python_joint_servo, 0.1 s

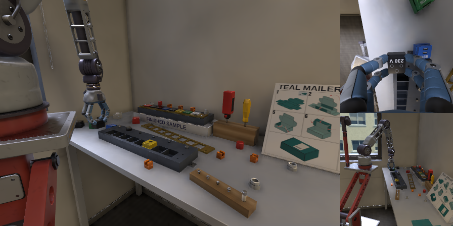R joints 24 43 124 2 13 34, 631 -180 89, 1 0 -100, 51 -86 0, 33, tips 18 -24 145, 18 25 145, -18 25 145, -18 -24 145. Torso joints 513. Camera -221 -188 324, 88 -39 -25, -41 -91 -1
arm.servo_j([0.420, 0.749, 2.158, 0.029, 0.230, 0.593])
arm.gripper.move(0.033)
arm.move_thumb(0.018, -0.024, 0.145)
arm.move_index(0.018, 0.025, 0.145)
arm.move_middle(-0.018, 0.025, 0.145)
arm.move_ring(-0.018, -0.024, 0.145)
torso.move(0.513)

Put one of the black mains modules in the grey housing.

arm.servo_j([0.471, 0.725, 2.185, 0.007, 0.235, 0.226])
arm.gripper.move(0.018)
arm.move_thumb(0.018, 0.009, 0.128)
arm.move_index(0.018, -0.024, 0.115)
arm.move_middle(-0.018, -0.025, 0.115)
arm.move_ring(-0.018, 0.023, 0.117)
